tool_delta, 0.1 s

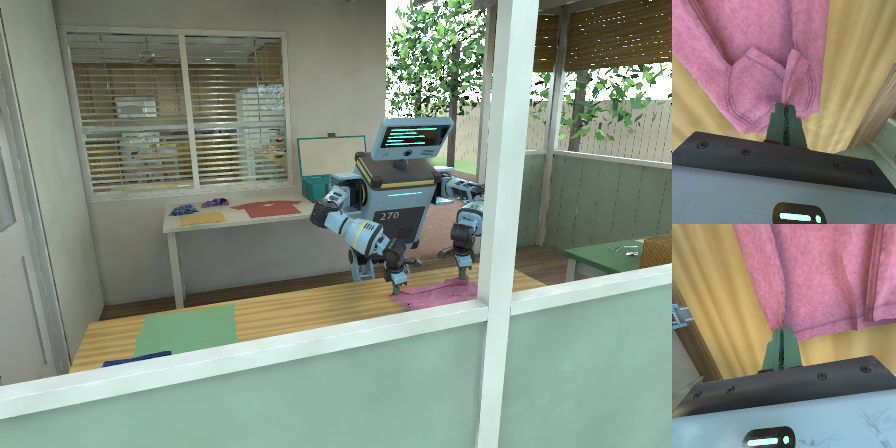R 224 716 1605, 10 93 36, 29 32 -90, 3. L 492 677 1652, 13 94 30, 1 -31 95, 4. Base. Camera 1547, 0 26 96, 100 2 0

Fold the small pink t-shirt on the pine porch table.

R500506501505501503501 L495480511497506508499 B500500500
